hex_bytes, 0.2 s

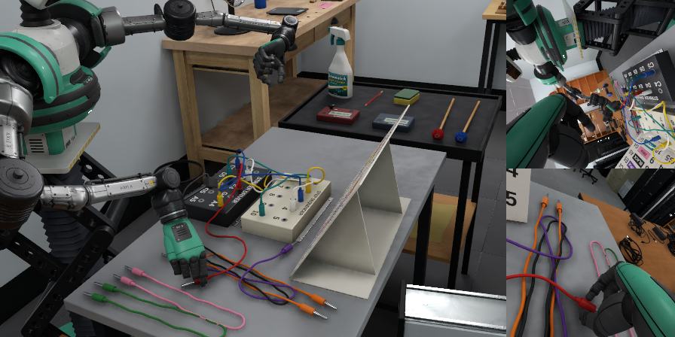R -166 736 923, 7 100 3, 38 0 -92, 7, tips 15 32 124, 15 62 125, 7 45 62, -10 43 56, -22 42 51. L 26 476 1451, 24 43 -87, 96 1 27, 8, tips 15 -30 124, 15 -63 125, 6 -43 74, -10 -40 66, -22 -39 59. Base. Camera 1550, -3 46 89, 100 7 0

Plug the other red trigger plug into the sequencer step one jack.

80F7FD7787FB8087ECE617FF7ED7FD800800800800800800800800800800800800800800800800800800E94800800800800800800800800800800800800800800800800800800
